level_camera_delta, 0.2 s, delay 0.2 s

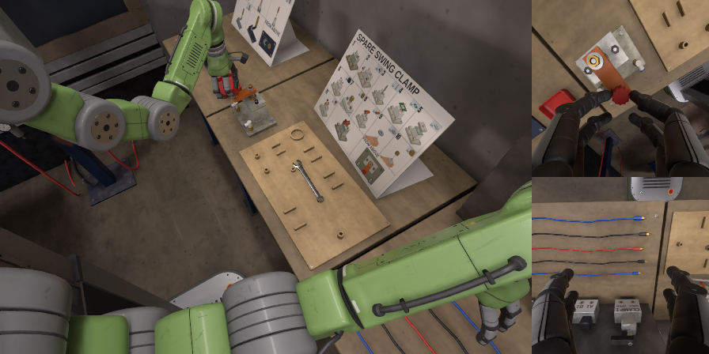R 233 547 118, 0 100 0, -46 0 89, 126, tips 18 -74 147, 18 74 147, -18 74 147, -18 -74 147. L -215 669 789, 0 100 0, -17 0 -99, 23, tips 19 19 147, 18 -20 147, -18 -20 146, -18 21 146. Base. Camera 817, -11 83 54, 99 14 0

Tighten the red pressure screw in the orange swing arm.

R500500500500500500500 L509500513500594500481t500486494i500517493m500516494r500483494 B500500500
